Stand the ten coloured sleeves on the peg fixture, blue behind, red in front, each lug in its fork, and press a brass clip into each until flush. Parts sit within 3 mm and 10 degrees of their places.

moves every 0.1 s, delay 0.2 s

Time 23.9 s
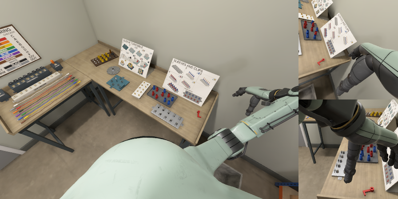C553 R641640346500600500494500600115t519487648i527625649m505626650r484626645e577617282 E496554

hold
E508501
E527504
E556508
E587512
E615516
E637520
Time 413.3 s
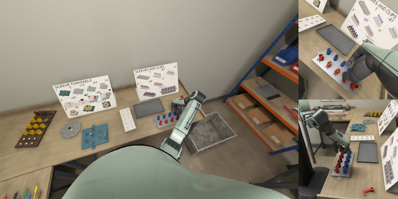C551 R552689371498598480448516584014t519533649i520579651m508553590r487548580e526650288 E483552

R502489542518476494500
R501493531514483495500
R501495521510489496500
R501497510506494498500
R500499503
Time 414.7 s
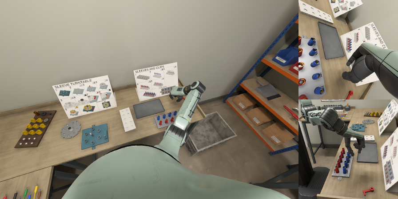C551 R554683396511598517415500553014t519533649i520579651m508553590r487548580e532639302 E483552

done
